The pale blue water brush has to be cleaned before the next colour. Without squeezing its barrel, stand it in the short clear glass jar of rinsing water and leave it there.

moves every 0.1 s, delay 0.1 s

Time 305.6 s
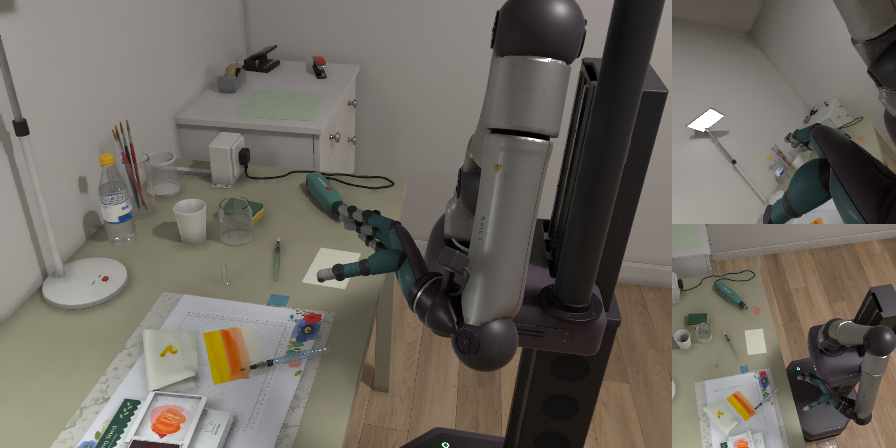C531 R500617433404506526524473593096t515488623i521606624m504606625r487607622l472604602e555546430

R500500501
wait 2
Re499499495
Re499497492
Re498496488
R501501501e498495486
Re497495485
Re497494483
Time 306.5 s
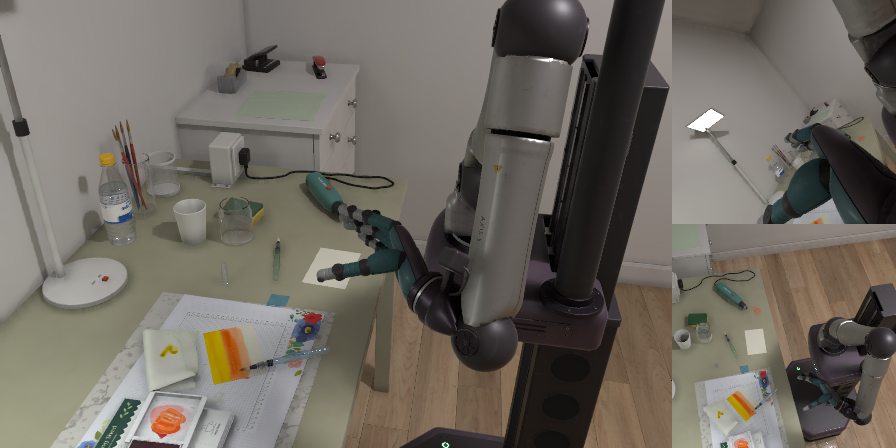C531 R500617433404506526524473593096t515488623i521606624m504606625r487607622l472604602e555545428

Re496494481
R500500501e496493480
Re496493479
Re496494478
Re496494478
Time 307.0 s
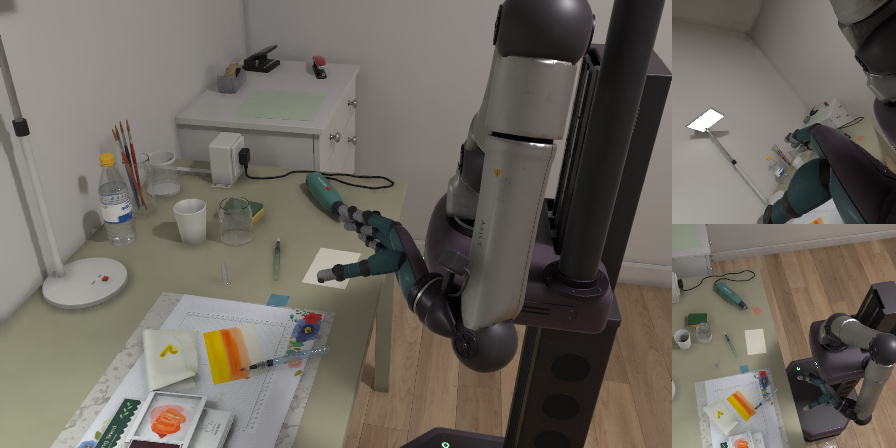C531 R500617433404506526524473593096t515488623i521606624m504606625r487607622l472604602e554542421

Re496494478
Re495495479
Re495495480
Re495496481
Re496496482
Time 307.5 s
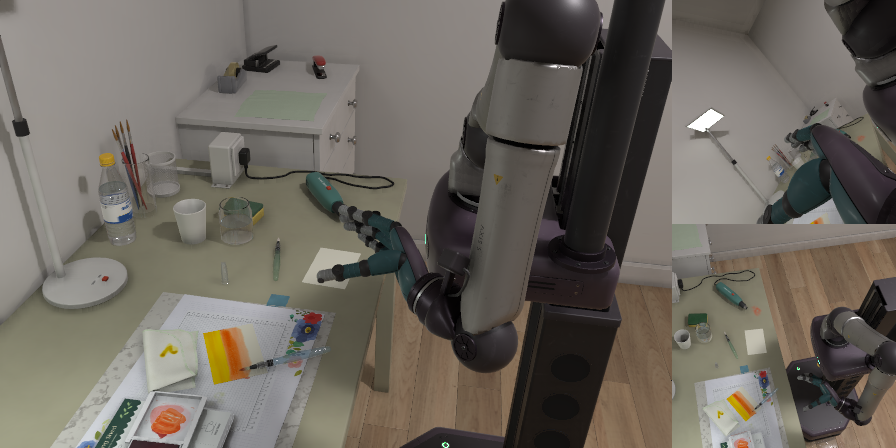C531 R500617433404506526524473593096t515488623i521606624m504606625r487607622l472604602e552540412

Re496497483
Re497497484
Re497497485
Re497498485
Re497498486
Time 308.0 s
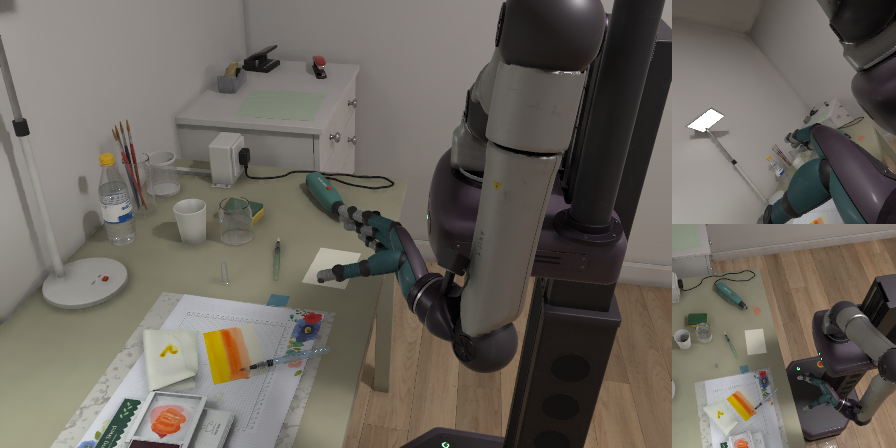C531 R500617433404506526524473593096t515488623i521606624m504606625r487607622l472604602e551538406

Re497498487
R500499502e497498488
Re497498491
Re498498493
R500499501
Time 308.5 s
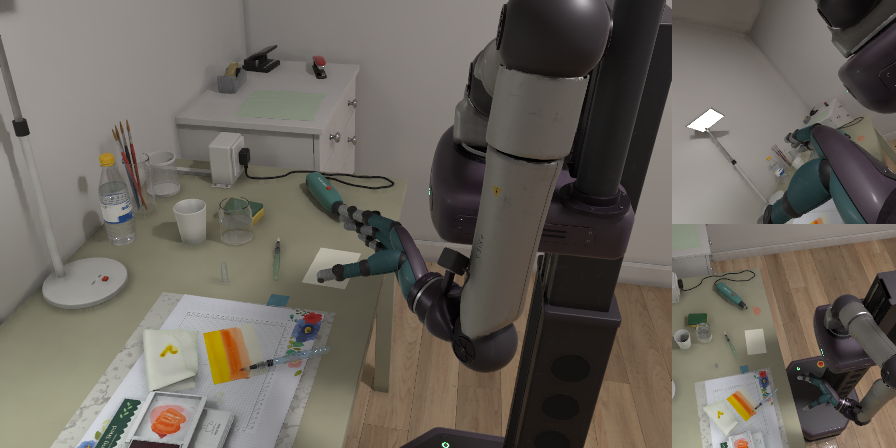C531 R500617433404506526524473593096t515488623i521606624m504606625r487607622l472604602e550538401

Re499499497
hold
hold
hold
hold
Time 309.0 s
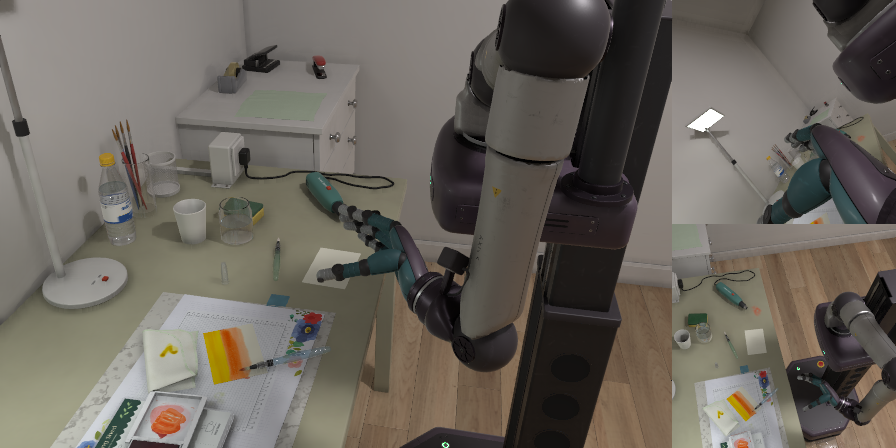C531 R500617433404506526524473593096t515488623i521606624m504606625r487607622l472604602e549537399

hold
Ri499500500m500493500r500499500
Ri497500500m500467494r500480501l501492504
Ri495500500m501444473r501448487l503463506
Ri495500500m502448456r502437457l507439486
Rm501471460r502456447l506445457
Rm501491478r502484459l505472452
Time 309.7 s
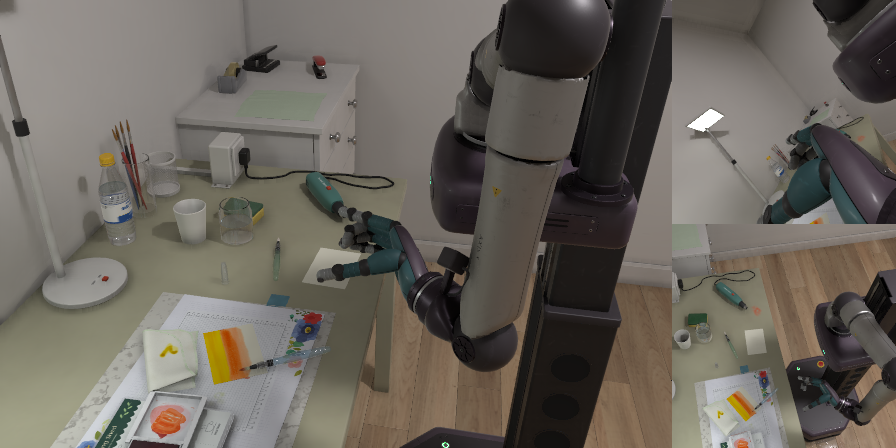C531 R500617433404506526524473593076t515488623i517605624m505552601r488556608l474567608e549537399

Rm501498493r501498486l501496471
Rm501499494r500500498l500501491
Rm500500495r500500498
Rr500500498l500500498
Rr500500498
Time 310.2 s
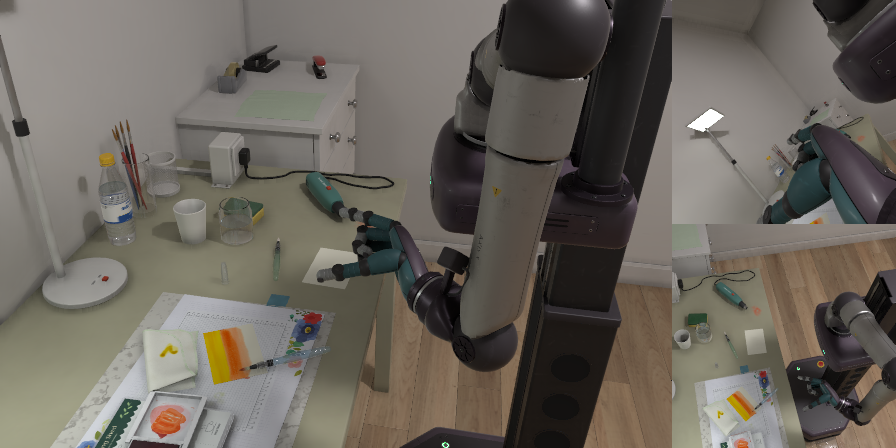C531 R500617433404506526524473593072t515488623i515605624m506543575r490540569l479539561e549537399

Rr500500498
hold
Rr500501499
hold
R499504501t500509502i500485502
R496514502499499499500t500512502i500483502
R492527503498498498500t500512501i500485501
R487541506496495495500t500511500i500489500
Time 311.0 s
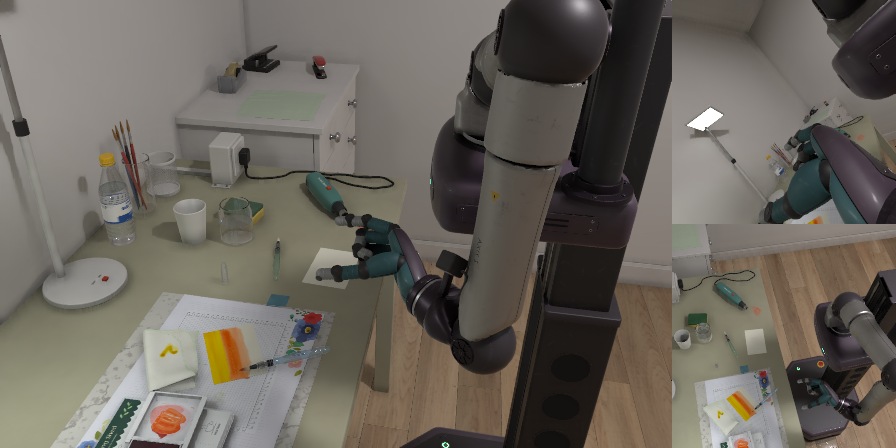C531 R499619433404507526523474594055t515497625i515591626m506544574r490540566l479539559e549538399

R484551510494492491500t500509500i500489500
R481559515492489486500t500510500i500489500
R480562520491487483500t500510500i500489500
R480562523491485481500t500509500i500495500
R481560526491485479500t500509500i500495500
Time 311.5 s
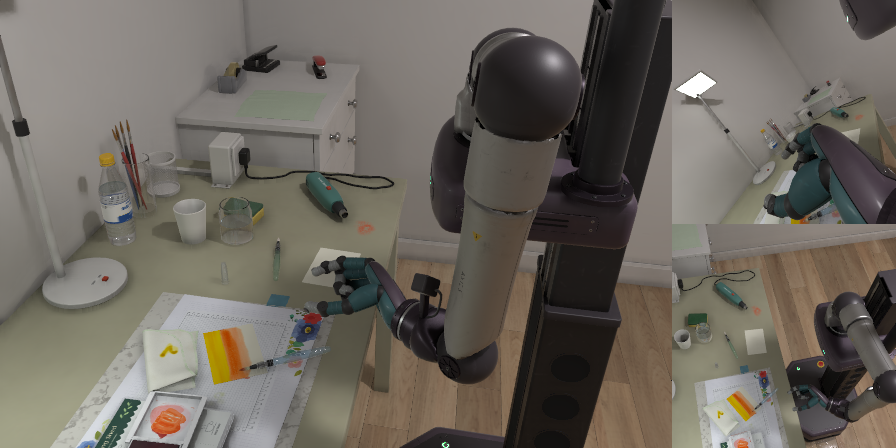C531 R492640437403522513508479597033t515512625i515575626m506544574r490540566l479539559e545550396

R483558528492485478500t500509500
R485556531493486477500t500506499i501489498m500500499r500500499
R487555533494486477500t500502500i500499500m501500500r500500499
R489554536495486477500t500502500m500500501r500499500
R492554538496486476500m500500501r500500501
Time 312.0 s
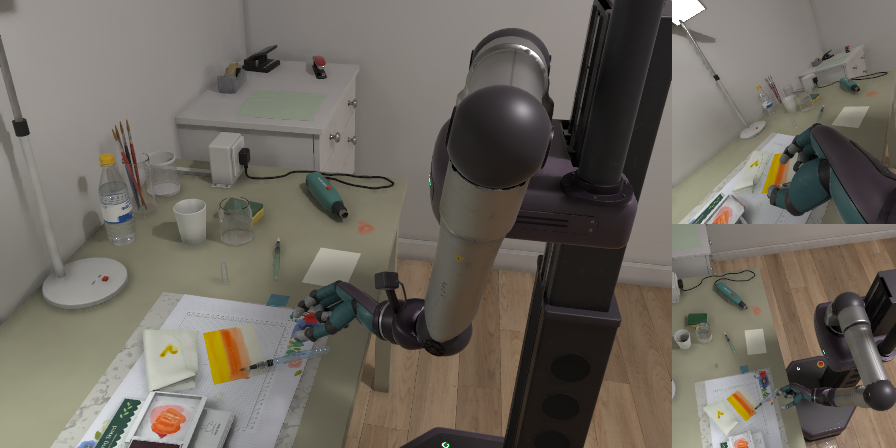C531 R485664447413548491484490598020t515521625i516569625m507543574r490540566l479539559e539561395

R496552541498487477500t500501500
R502547542499489479500
R507541538500492483500
R509531532501494487500r500500499
R509522524
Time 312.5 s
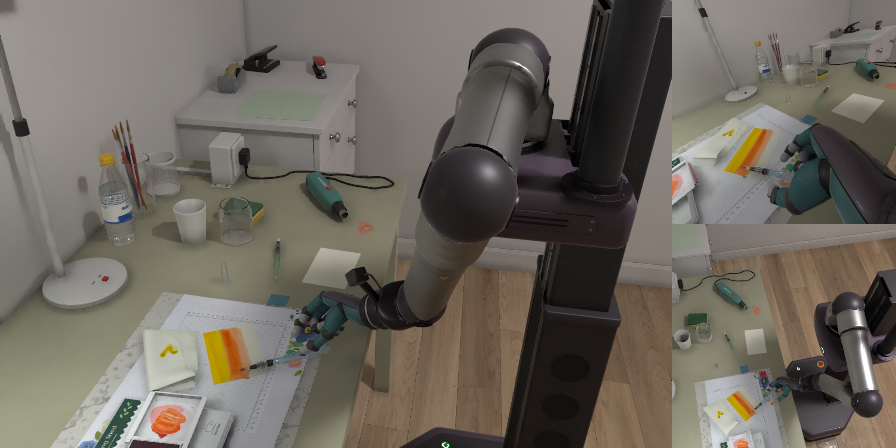C531 R485684461432569477467499595021t515522625i515571626m506544575r490540567l479539559e534578397

hold
R504505507500499498500
hold
hold
hold
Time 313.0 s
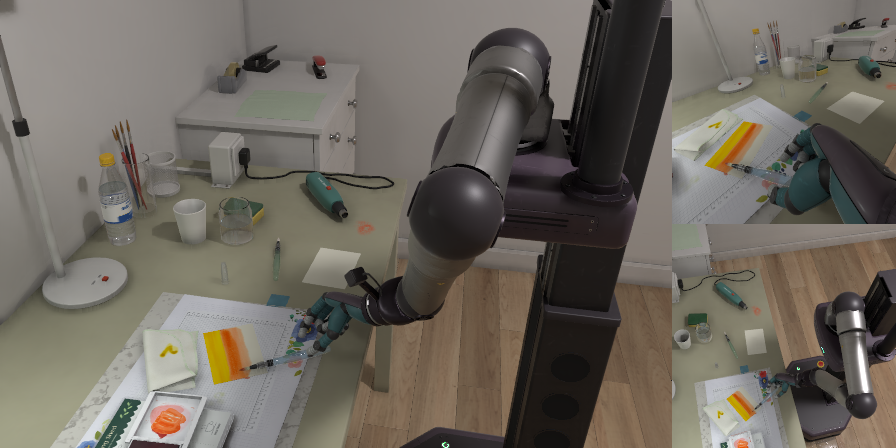C531 R487688466436573476465500594021t515522625i515571626m506544575r490540566l479539559e532585398

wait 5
R501500501t500504499i500497499
R500502502t500508498i500492498m500500498r500500499l500500499
R499504503t500503499i500497499m500500499r499500500l501500500
R499505503t500506499i500494499m500500498r500500499l500500499
R499506503t499497501i499503501m500500501r500500501l500500501
R499506503
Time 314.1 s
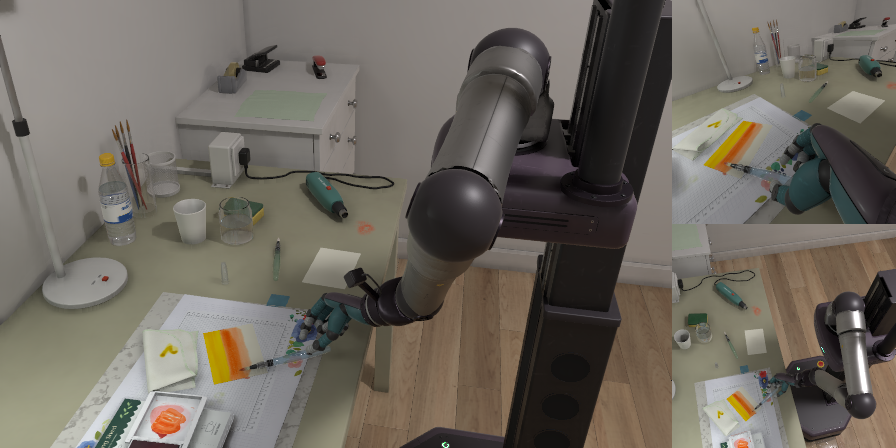C531 R487689466436573476465500594013t515527623i516566624m506543573r490540566l479539559e531586399

R499507503t500496501
R500507502
R500507501
R500507501
R500507501
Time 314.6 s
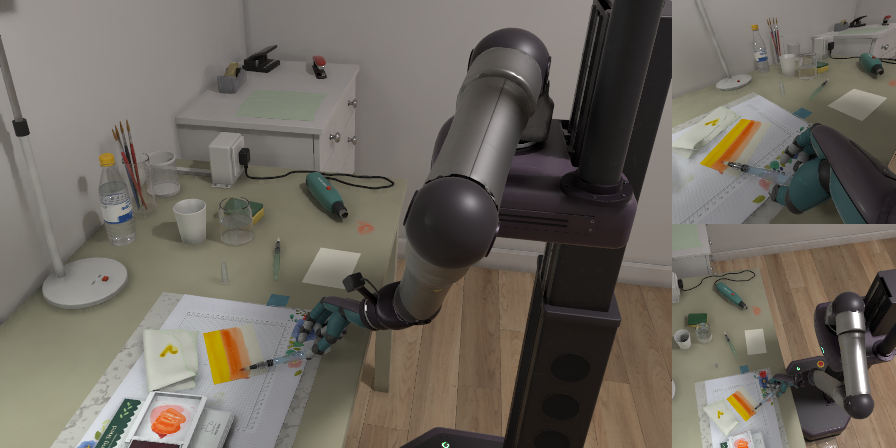C531 R486692467436573476465500594017t515525624i515569625m506543574r490540566l478539560e531588399

R500507501
R501507501
R501507501
R501507501
R500507501
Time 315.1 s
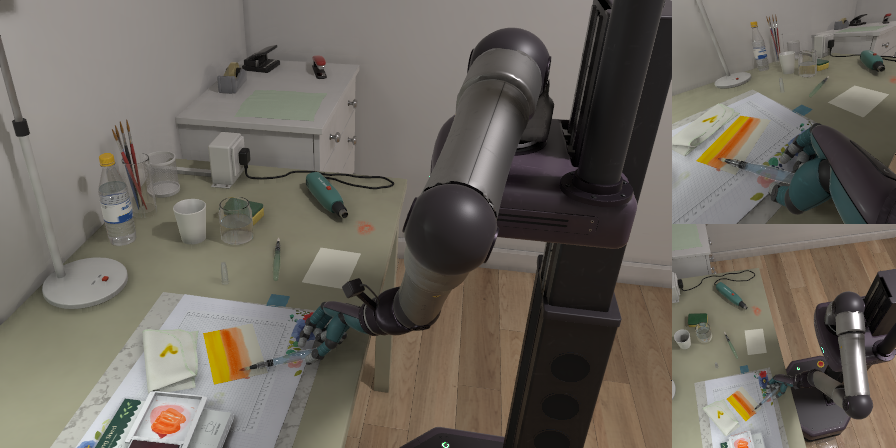C531 R486695467436573476465500594017t515525624i515569625m506543574r490540566l478539560e531591400

R500506501
R501499501
R501499500
Ri499502501
hold
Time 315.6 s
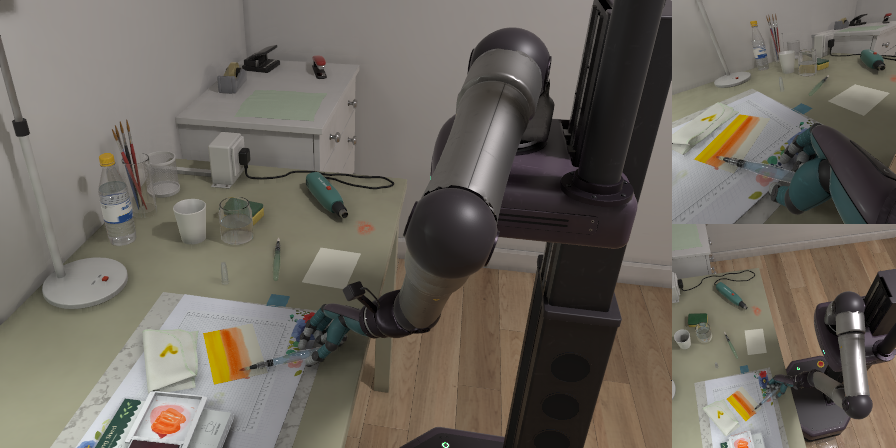C531 R486696467436573476465500594016t515525624i515569625m506543574r490540566l478539560e531592400

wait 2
R500500501t500504500i500496500
Rt500505500i500494500
Rt500505500i500493500
Rt500504500i501493499
Rt500504500i501493499
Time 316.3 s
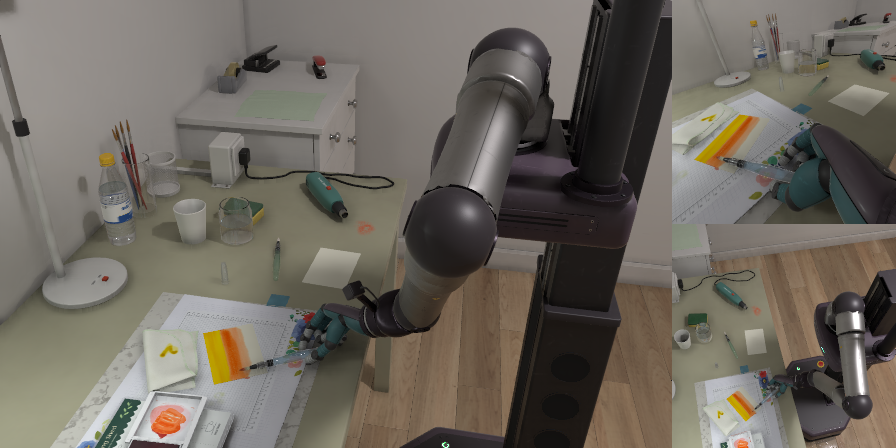C531 R486696467436573476465500594010t515529624i515565626m506543574r490540566l478539560e531592400

Rt500504500i501493500
Rt500504500i500498500
Rt500503499i500497499m500500499r500500499l500500499
Ri500498498m500500498r500500497l501500498
Rm500500497l501500497
